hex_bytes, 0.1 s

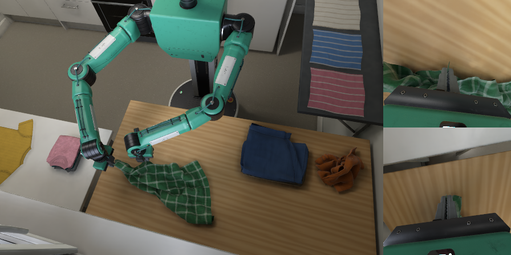R -504 1125 359, 0 100 -1, 23 1 97, 2. L -337 1147 390, 1 100 -1, 100 -1 -1, 3. Base. Camera 1984, -9 90 43, 100 9 0

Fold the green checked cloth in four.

800800800800800800FFF8087FB7EA80180180EF1D800800800
